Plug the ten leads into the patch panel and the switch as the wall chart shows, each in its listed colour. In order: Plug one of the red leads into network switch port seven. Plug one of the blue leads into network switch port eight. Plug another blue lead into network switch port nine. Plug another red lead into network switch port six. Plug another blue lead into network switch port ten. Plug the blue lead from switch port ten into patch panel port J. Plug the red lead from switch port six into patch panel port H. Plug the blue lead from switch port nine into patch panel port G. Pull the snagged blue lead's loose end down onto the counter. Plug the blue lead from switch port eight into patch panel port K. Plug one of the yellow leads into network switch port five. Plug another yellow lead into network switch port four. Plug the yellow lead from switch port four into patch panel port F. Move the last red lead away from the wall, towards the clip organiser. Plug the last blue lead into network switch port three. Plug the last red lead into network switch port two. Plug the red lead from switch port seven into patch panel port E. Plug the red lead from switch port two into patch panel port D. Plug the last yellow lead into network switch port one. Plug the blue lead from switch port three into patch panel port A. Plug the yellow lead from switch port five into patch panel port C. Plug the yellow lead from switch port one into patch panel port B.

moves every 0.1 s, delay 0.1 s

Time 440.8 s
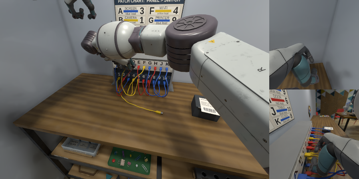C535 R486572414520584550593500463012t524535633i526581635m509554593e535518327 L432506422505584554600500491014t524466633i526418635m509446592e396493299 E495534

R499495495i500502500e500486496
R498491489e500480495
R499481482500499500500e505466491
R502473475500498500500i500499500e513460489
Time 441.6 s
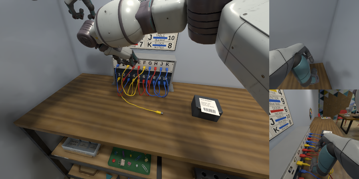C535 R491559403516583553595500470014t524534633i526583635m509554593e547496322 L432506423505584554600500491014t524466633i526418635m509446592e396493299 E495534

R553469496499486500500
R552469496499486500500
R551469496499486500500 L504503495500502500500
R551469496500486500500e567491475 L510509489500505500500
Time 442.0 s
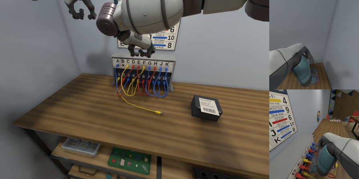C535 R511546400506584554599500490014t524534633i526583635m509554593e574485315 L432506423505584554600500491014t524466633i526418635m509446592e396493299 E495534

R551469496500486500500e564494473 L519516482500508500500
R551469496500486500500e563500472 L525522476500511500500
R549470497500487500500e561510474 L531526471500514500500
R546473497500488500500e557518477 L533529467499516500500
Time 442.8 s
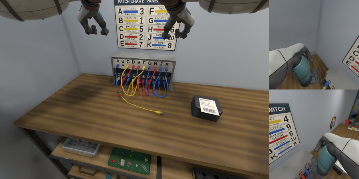C535 R547524397487584553597500524014t524534633i526583635m509554593e619489296 L454524403521584551592501460014t524466633i526418635m509446592e380501293 E495534

L534530467500516499500
L534530467500516500500
L536531467499517500500
R501501500500499500500 L537531468499517500500
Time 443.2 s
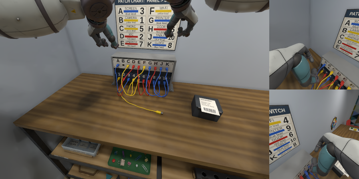C535 R548522397486584553597500526014t524534633i526583635m509554593e621490295 L469537389532583545580501441014t524466633i526418635m509446592e375505291 E495534

L536531468499517499500
L536531468499516499500
L535530468500516499500e498514503
L536530468500517500500e500512504
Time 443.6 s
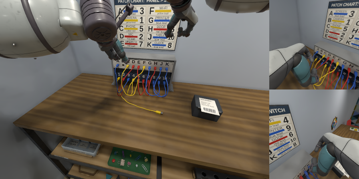C535 R549523397486584553596500526014t524534633i526583635m509554593e621490295 L484549376541584536565500424014t524466633i526418635m509446592e373512292 E495534

L536530468500517500500e501513505
R500500500 L536531468499517499500e504516507
L536531468499516499500e504516508
L536531468500516499500e508517510
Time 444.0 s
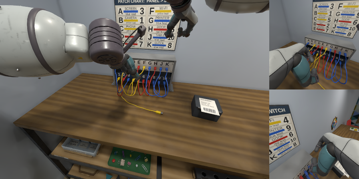C535 R548523397486584553596500526014t524534633i526583635m509554593e621490295 L499562362548584525546501411014t524466633i526418635m509446592e374517294 E495534

L536531468500516500500e510517511
Re500499500 L536530469500517500500e511517512
L536531469500517499500e513519512
L536532469500516499500e514520513
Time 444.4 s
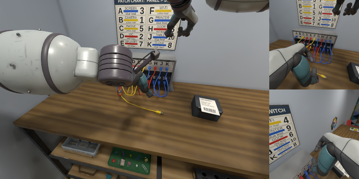C535 R548522397486584553596500526014t524534633i526583635m509554593e621490295 L514574349552584514525501403014t524466633i526418635m509446592e378523299 E495534

L531537474499513499500e514525513
L523543483499510499500e511529510
L513549493499506499500e507534507
L506549504e506533505
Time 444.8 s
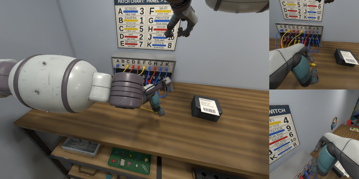C535 R548523397486584553596500526014t524534633i526583635m509554593e621490295 L526590338554584503506500400014t524466633i526418635m509446592e384533304 E495534

L502542507
L501531505
L500517501
L500507500
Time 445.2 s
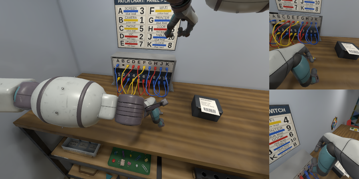C535 R548523397486584553596500526014t524534633i526583635m509554593e621490295 L528606339555584501503499400014t524466633i526418635m509446592e386544305 E495534

hold
hold
hold
L497506507
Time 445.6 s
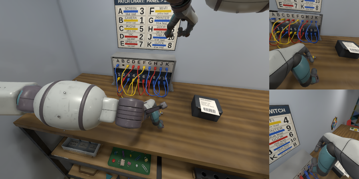C535 R548523397486584553596500526014t524534633i526583635m509554593e621490295 L528608339555584502504500400014t524466633i526418635m509446592e386546305 E495534

L494510515
L493512521
L495510523501499500500
L498507524e504500502
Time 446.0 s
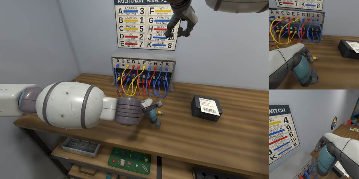C535 R548523397486584553596500526014t524534633i526583635m509554593e621490295 L526612345555584501504499400014t524466633i526418635m509446592e385548305 E495534

L501504524
L504501523
L504500520
L502499513
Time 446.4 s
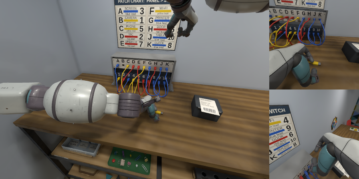C535 R548522397486584553596500526014t524534633i526583635m509554593e621490295 L527614355554584502504500400014t524466633i526418635m509446592e386548306 E495534

hold
hold
hold
hold
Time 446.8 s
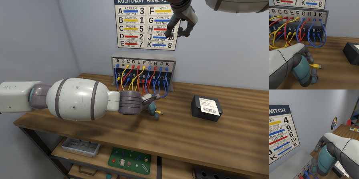C535 R548522397486584553596500526014t524534633i526583635m509554593e621490295 L527613357555584503504500400014t524466633i526418635m509446592e387547306 E495534

hold
L504504506500502500500
L507508510500504500500
L506512509
L502513504
